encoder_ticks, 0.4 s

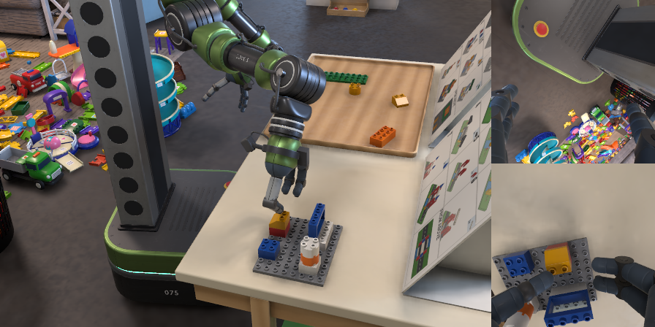R joints 46 24 70 -35 -77 -115, 424 -666 811, 0 3 -100, 32 95 3, 41, tips 0 -29 129, 12 28 130, -12 29 130. L joints 11 0 40 12 -109 18, 142 210 557, -50 -10 -86, -74 -47 48, 126, tips 0 75 145, 12 -74 147, -12 -74 147. Torso joints 635. Base. Camera 505 -1519 1478, -14 82 -56, 99 13 -6
2576,2319,2848,1653,1173,739,41,0,-29,129,12,28,130,-12,29,130,2177,2047,2505,2187,813,2255,126,0,75,145,12,-74,147,-12,-74,147,635,0,0,2048

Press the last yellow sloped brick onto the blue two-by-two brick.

2470,2317,2877,1628,939,1200,42,0,-30,130,12,29,131,-12,29,130,2177,2046,2506,2187,813,2255,126,0,75,145,12,-74,147,-12,-74,147,635,0,0,2048
